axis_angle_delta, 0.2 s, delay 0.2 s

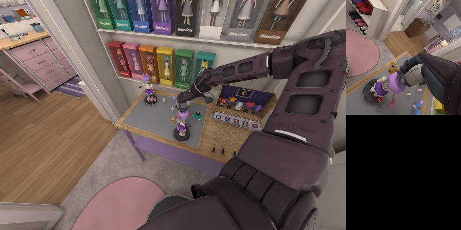R 428 -309 1062, 1 1 -100, 57 82 2, 2, tips 12 33 104, 20 43 104, 7 51 106, -8 36 48, -18 35 43. Base. Head -31 49. Camera 116 -76 1487, 56 -31 -77, -51 -86 -2

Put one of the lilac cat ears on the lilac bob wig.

position: 0.0 0.0 -0.2; rotation: -0.41 0.87 0.29 0.2; gripper: 1.8; thumb: 0.0 -0.8 0.0; index: 0.1 1.1 0.1; middle: 0.1 0.6 -0.1; ring: 0.0 -0.1 0.3; little: 0.1 -0.1 0.3
base: 0.0 0.0 0.0
head: -0.1 0.0
